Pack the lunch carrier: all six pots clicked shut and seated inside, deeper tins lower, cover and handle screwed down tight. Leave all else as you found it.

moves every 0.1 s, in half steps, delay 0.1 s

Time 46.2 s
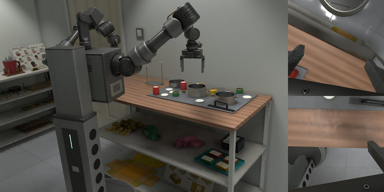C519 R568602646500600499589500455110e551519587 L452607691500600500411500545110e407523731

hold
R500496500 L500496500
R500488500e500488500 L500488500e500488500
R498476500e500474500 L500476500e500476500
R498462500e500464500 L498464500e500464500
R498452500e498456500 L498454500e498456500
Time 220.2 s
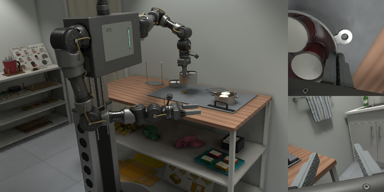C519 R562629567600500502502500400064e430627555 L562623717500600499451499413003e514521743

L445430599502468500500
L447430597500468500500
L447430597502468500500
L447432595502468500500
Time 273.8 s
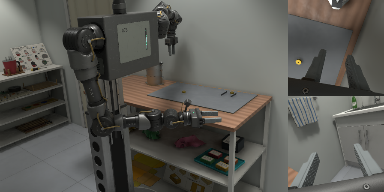C519 R583629536600500493493500400064e450626536 L558600779501600501566499575037e537516719

B525500491
B511500496
hold
hold
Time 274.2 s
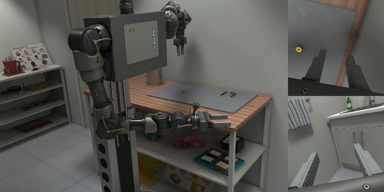C519 R587629530600500491491500400064e454626532 L566600773501600501567499574037e544516713

hold
L502498496
hold
hold
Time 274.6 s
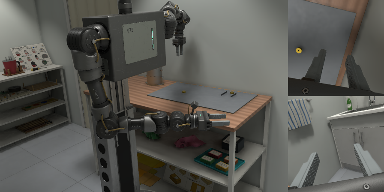C519 R586629530600500491491500400064e454626532 L566600774501600501567499574037e543516714

hold
L500502500500500500506
L513508487
L531516473500502500500
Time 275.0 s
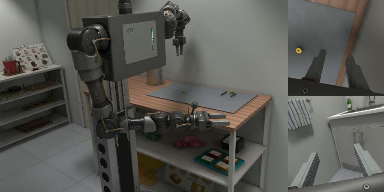C519 R586629530600500491491500400064e454626532 L566601773501600501567499574043e543516714

L548528456
L563540444500502500500
L577548431500504500500
L583552425
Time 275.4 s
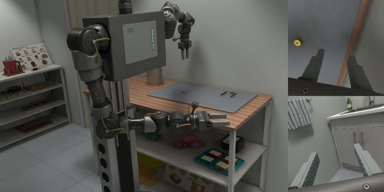C519 R586629530600500491491500400064e454626532 L578608762501600501568499573043e542518714

L588554422498504500500
L587552424498504500500
L586554422500504500500
L583554423500504500500
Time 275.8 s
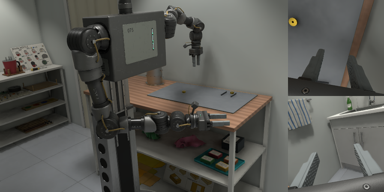C519 R586629530600500491491500400064e454626532 L596619747501600500570499571043e550524714

L585554424500504500500
L585552424500504500500
L585552424500504500500
L588552422500504500500
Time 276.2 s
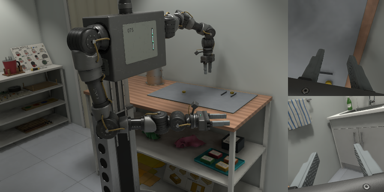C519 R586629530600500491491500400064e454626532 L614631731500600500572500569043e564532710

L585552424500504500500
L585552424
L579548429500504500500
L577544433
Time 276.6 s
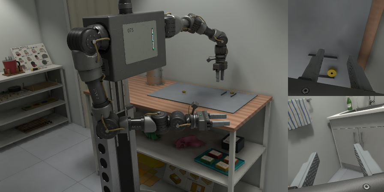C519 R586629530600500491491500400064e454626532 L632642715500600500574500567043e582538700

L563536444500502500500
L550530454500502500500
L533522467
L522514478
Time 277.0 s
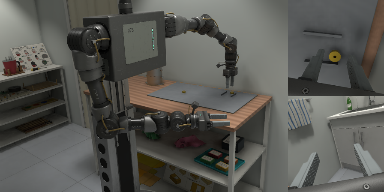C519 R586629530600500491491500400064e454626532 L643649705500600500575500566043e596539689

L509508489
hold
hold
hold
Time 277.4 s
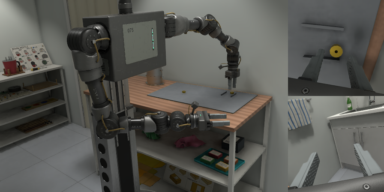C519 R586629530600500491491500400064e454626532 L644650704500600500575500566043e597539687

L500512502
L502526500
L502532500
L500530498
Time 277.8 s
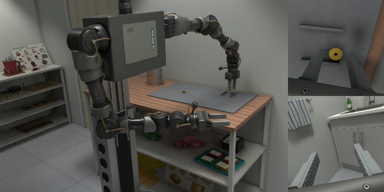C519 R586629530600500491491500400064e454626532 L645654704500600500575500566043e600541684

L500524500
L500518500e503516492
L500510500
hold
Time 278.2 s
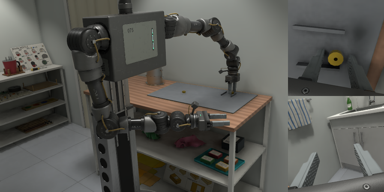C519 R586629530600500491491500400064e454627532 L644658704500600500575500566043e601544682

hold
L500500500498500500469
hold
hold
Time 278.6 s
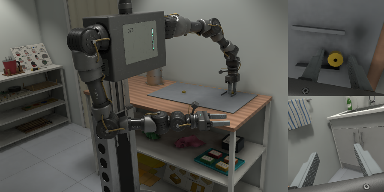C519 R586629530600500491491500400064e454627532 L645658704500600499575501566036e601544682

hold
hold
hold
L498496500
L500480500
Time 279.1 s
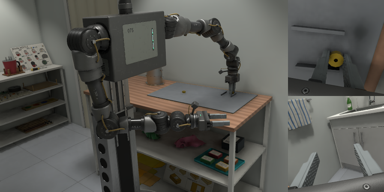C519 R586629530600500491491500400064e454627532 L645658704500600499575501566024e601544682

L500464500
L498460500
L498466500
L500480498
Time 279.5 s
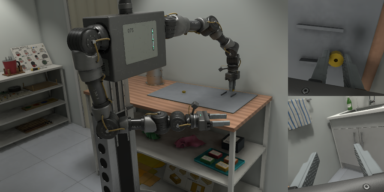C519 R586629530600500491491500400064e454627532 L645652704500600499575500566024e598540687

L500492498
hold
L500500500
hold
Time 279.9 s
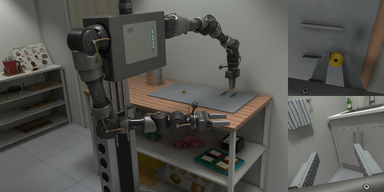C519 R586629530600500491491500400064e454627532 L645650704500600499575501566024e598540687

B497500501
B488500504
B476500508
L493498505500500498500 B464500513
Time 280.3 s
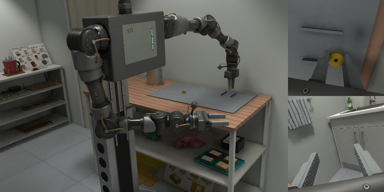C519 R584630534600501492492501400064e451627535 L641650708499600500575501567024e593540691

B453499518
B445499521
B439499521
B436499521
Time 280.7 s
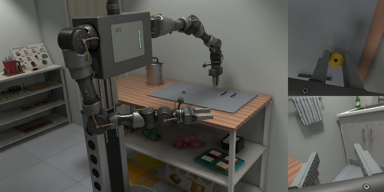C519 R568629556600500498498500400064e436627549 L615650734500600500571500571024e569539714

B437499522
B440499521
B445499519
B453499516
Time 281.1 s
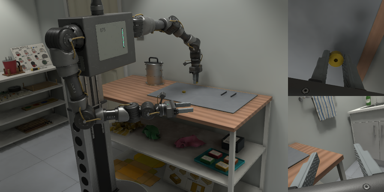C519 R550629580600500504504500400064e419627564 L585650760500600500566500575024e541539737

B463499512
B476500507
B489500503
hold
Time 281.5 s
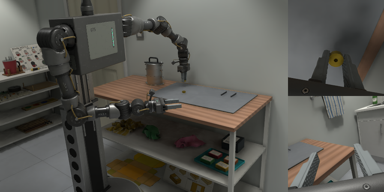C519 R541628590600500507507500400064e411627571 L571650770501600499564500577024e528539746

hold
hold
L498498502
hold
